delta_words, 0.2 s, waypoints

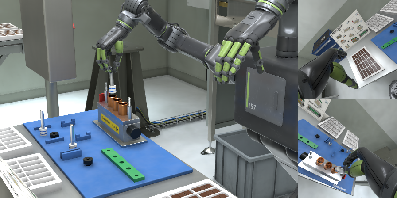R -129 403 1509, 0 100 -1, -88 0 -47, 3, tips 16 36 124, 23 53 125, 7 55 126, -10 43 56, -22 41 51. L 196 281 1006, 0 100 0, 87 0 49, 96, tips 15 12 123, 21 -106 124, 4 -106 125, -13 -107 122, -28 -104 102. Base. Camera 625, 0 32 95, 100 1 0

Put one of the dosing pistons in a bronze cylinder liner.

R left 1 down 3 near 1 tipaway 0 close 3t499512496i500498499m499491495r500500500l500500500 L down 1 near 2 tipaway 0 B500500500
